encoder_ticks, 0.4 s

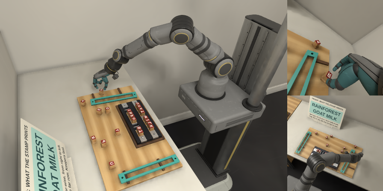R joints 5 44 -32 94 65 17 -48, 541 -260 53, 0 0 -100, 85 -53 0, 16, tips 12 20 104, 12 59 105, 6 37 62. Torso joints 581. Base. Camera 732 646 754, -34 -70 -63, -92 40 5
2101,2554,1684,3119,2788,2241,1501,16,12,20,104,12,59,105,6,37,62,581,0,0,2048

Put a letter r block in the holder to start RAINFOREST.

2118,2571,1710,3115,2826,2222,1460,10,12,24,104,12,55,105,5,37,61,581,0,0,2048
